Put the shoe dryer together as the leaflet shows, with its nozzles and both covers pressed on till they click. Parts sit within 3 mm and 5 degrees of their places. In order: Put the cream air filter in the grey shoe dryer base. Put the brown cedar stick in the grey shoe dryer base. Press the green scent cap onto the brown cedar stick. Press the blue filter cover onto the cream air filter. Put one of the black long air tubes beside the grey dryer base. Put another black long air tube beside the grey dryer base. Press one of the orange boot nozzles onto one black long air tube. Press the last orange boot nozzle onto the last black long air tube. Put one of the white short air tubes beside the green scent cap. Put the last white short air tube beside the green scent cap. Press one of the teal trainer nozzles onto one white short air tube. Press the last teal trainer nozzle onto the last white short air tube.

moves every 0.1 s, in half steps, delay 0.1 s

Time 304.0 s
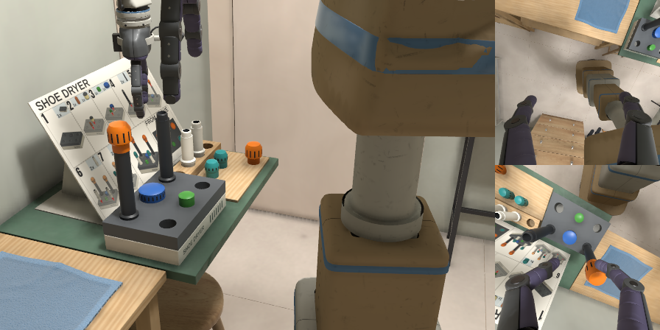C528 R455597501500600500507500400055t500464646i500535646e488505537 L485543385500600500506500600126t500575646i500426647e495471333

R572534582
R570538583
R568540583e552516570
R564542584
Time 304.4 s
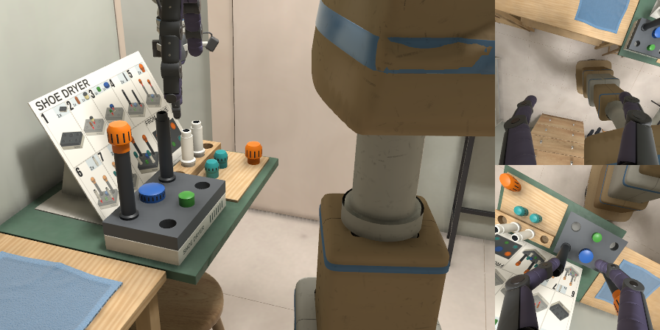C528 R469606518500600500507500400055t500464646i500535646e498509554 L485543386500600500506500600126t500575646i500426647e495471333

R564544584
R564544586
R562544587
R560546585
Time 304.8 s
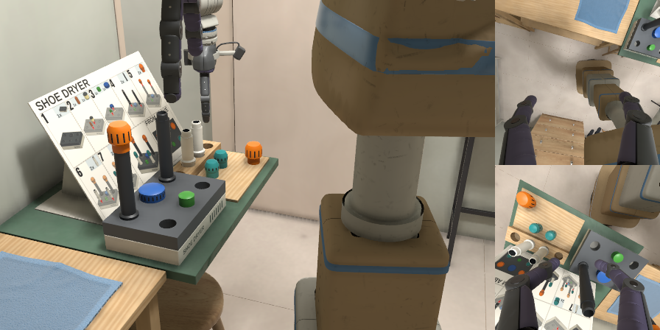C528 R482615536500600500507500400055t500464646i500535646e513513567 L485543386500600500506500600126t500575646i500426647e495471333

R557548584
R555546582
R556550586
R553550582
